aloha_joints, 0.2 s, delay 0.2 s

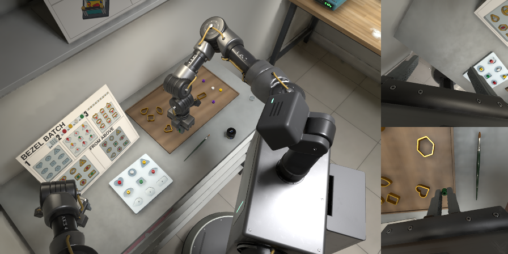R joints 84 49 -116 116 -64 -16 87, 409 -327 71, 0 0 -100, -93 38 0, 13. L joints 100 17 -117 78 -68 14 151, 602 192 191, 0 0 -100, 0 -100 0, 110. Torso joints 865. Base. Camera 223 358 1267, 11 -51 -86, -96 -27 4
[1.742, 0.304, -2.041, 1.357, -1.194, 0.247, 2.632, 1.00, 1.469, 0.847, -2.019, 2.029, -1.115, -0.287, 1.517, 0.12, 0.865, 0.000, 0.000, 0.000]

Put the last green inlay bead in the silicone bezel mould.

[1.742, 0.305, -2.041, 1.358, -1.193, 0.247, 2.632, 1.00, 1.430, 0.544, -1.954, 2.019, -1.197, -0.303, 1.826, 0.09, 0.865, 0.000, 0.000, 0.000]
